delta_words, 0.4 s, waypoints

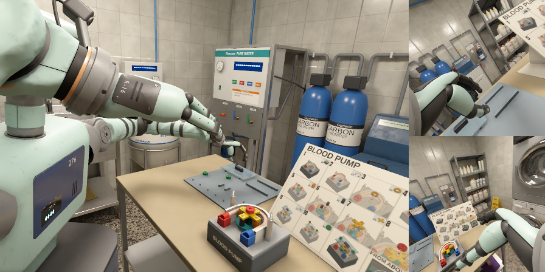R -28 79 319, 22 56 80, 96 4 -29, 81, tips 13 -10 103, 18 89 104, 3 90 105. L 171 385 961, 41 90 -12, -86 34 -38, 28, tips 13 -19 105, 20 -60 106, 5 -60 105. Base. Camera 516, 1 28 96, 100 -5 0

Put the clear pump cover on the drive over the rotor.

R right 0 L right 11 down 51 away 148 tipnear 18 ccw 9 tipleft 10 open 1i500500500m500500500 B500500500
